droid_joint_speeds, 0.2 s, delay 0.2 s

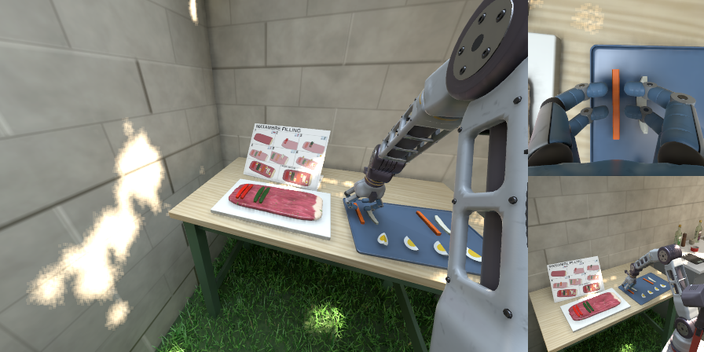R joints 22 27 107 8 26 75, 889 -218 33, 35 -8 -93, -23 -97 0, 20, tips 18 -17 130, 18 18 130, -18 19 130, -18 -19 130. Torso joints 309. Base. Camera 333 186 460, 89 -4 -46, -4 -100 0

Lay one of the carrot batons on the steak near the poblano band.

[0.00, 0.02, 0.01, 0.01, -0.03, -0.01, 0.83, 0.000, -0.016, 0.006, 0.000, 0.020, 0.011, 0.000, 0.015, 0.006, 0.000, -0.020, 0.011, 0.000, 0.000, 0.000, 0.00]
